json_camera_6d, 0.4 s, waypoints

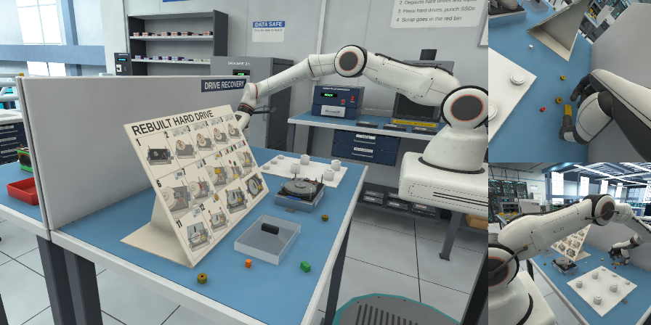R -40 -14 1196, -10 94 33, -54 23 -81, 24, tips 23 35 155, 24 99 156, 9 62 105, -14 58 90, -30 55 84. Base. Camera 369, 4 -95 -31
{"arm": {"position": [-0.040, -0.014, 1.196], "rotation": [0.834, 0.258, -0.488, -0.543, 0.227, -0.808], "gripper": 0.024, "thumb": [0.023, 0.035, 0.155], "index": [0.024, 0.099, 0.156], "middle": [0.009, 0.062, 0.105], "ring": [-0.014, 0.058, 0.090], "little": [-0.030, 0.055, 0.084]}, "base": [0.000, 0.000, 0.000]}

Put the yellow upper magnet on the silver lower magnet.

{"arm": {"position": [-0.041, -0.015, 1.199], "rotation": [0.833, 0.261, -0.487, -0.543, 0.226, -0.809], "gripper": 0.025, "thumb": [0.023, 0.035, 0.156], "index": [0.024, 0.099, 0.156], "middle": [0.009, 0.062, 0.106], "ring": [-0.014, 0.057, 0.093], "little": [-0.030, 0.056, 0.084]}, "base": [0.000, 0.001, 0.000]}
